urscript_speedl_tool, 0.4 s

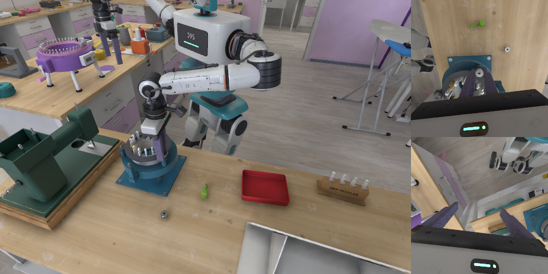R -447 382 1062, 0 100 0, 66 0 -75, 128. L -143 524 534, 0 100 0, -18 0 -98, 22. Base. Camera 685, 1 64 77, 100 -2 0

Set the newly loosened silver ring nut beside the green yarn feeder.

speedl(in_tool([0.000, 0.000, 0.000, 0.00, 0.00, 0.00]), a=5) # right
rq_move(0) # right
speedl(in_tool([0.000, -0.001, 0.000, -0.01, 0.00, -1.92]), a=5) # left
rq_move(254) # left
set_base([0.000, 0.000, 0.000])
